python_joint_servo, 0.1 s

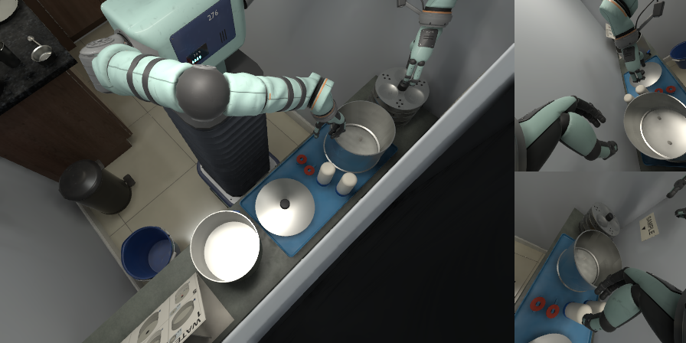R joints 114 15 -112 87 108 -43 43, 427 102 237, -1 -30 -95, 50 83 -26, 35, tips 13 15 105, 18 62 106, 3 63 105. L joints 59 78 -42 94 130 -81 -10, 496 315 370, 5 5 -100, -52 85 1, 34, tips 13 -17 104, 18 -62 105, 4 -65 105. Torso joints 373. Base. Camera 620 -281 989, -31 20 -93, 69 72 -7
right.servo_j([1.995, 0.264, -1.951, 1.512, 1.878, -0.756, 0.757])
right.gripper.move(0.035)
right.move_thumb(0.013, 0.015, 0.105)
right.move_index(0.018, 0.062, 0.106)
right.move_middle(0.003, 0.063, 0.105)
left.servo_j([1.025, 1.367, -0.727, 1.635, 2.267, -1.420, -0.167])
left.gripper.move(0.034)
left.move_thumb(0.013, -0.017, 0.104)
left.move_index(0.018, -0.062, 0.105)
left.move_middle(0.004, -0.065, 0.105)
torso.move(0.373)
base.move(0.000, 0.000, 0.000)

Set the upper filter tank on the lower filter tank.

right.servo_j([1.920, 0.260, -1.901, 1.451, 1.870, -0.722, 0.629])
right.gripper.move(0.031)
right.move_thumb(0.013, 0.017, 0.105)
right.move_index(0.018, 0.059, 0.106)
right.move_middle(0.003, 0.060, 0.105)
left.servo_j([0.963, 1.244, -0.720, 1.477, 2.369, -1.565, -0.533])
left.gripper.move(0.022)
left.move_thumb(0.014, -0.027, 0.102)
left.move_index(0.018, -0.053, 0.103)
left.move_middle(0.004, -0.059, 0.104)
